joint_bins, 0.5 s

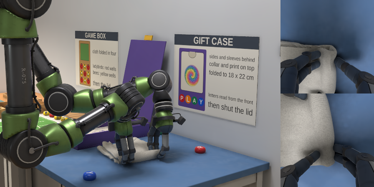R joints -15 -7 119 45 -90 110, 414 -35 22, 10 14 -98, 3 -99 -14, 26, tips 0 -23 146, 12 20 147, -12 20 147. L joints -26 24 83 25 -97 124, 537 -21 22, -8 24 -97, 2 -97 -25, 27, tips 0 22 145, 12 -21 147, -12 -21 147. Torso joints 578. Base. Camera -57 -1355 454, 37 92 -16, 93 -37 0

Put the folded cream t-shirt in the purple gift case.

130 127 126 136 131 126 0 128 143 121 128 116 123 128 116 123 124 131 123 116 123 130 0 128 112 121 128 141 123 128 140 123 128 128 128 128
